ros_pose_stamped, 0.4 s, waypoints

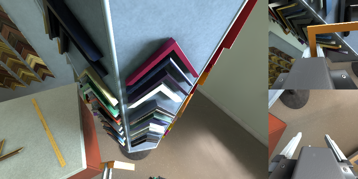R 327 -83 981, 0 0 -100, 0 -100 0, 80. L 237 198 1186, 84 55 0, 38 -59 -71, 19. Base. Camera 266 44 1878, 56 38 -73, 56 -83 0
right_pose: {position: {x: 0.3270, y: -0.0826, z: 0.9813}, orientation: {x: 1.000, y: 0.000, z: 0.000, w: 0.001}}
right_gripper: {position: 0.0800}
left_pose: {position: {x: 0.2374, y: 0.1982, z: 1.1864}, orientation: {x: -0.704, y: 0.074, z: -0.548, w: 0.446}}
left_gripper: {position: 0.0189}
base: {forward: 0.0000, left: 0.0000, turn_left: 0.000}

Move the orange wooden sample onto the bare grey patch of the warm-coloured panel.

right_pose: {position: {x: 0.3266, y: -0.0818, z: 0.9811}, orientation: {x: 1.000, y: 0.000, z: 0.000, w: 0.000}}
left_pose: {position: {x: 0.2371, y: 0.1990, z: 1.1866}, orientation: {x: -0.704, y: 0.074, z: -0.548, w: 0.446}}
left_gripper: {position: 0.0001}
base: {forward: 0.0160, left: -0.0453, turn_left: 0.044}
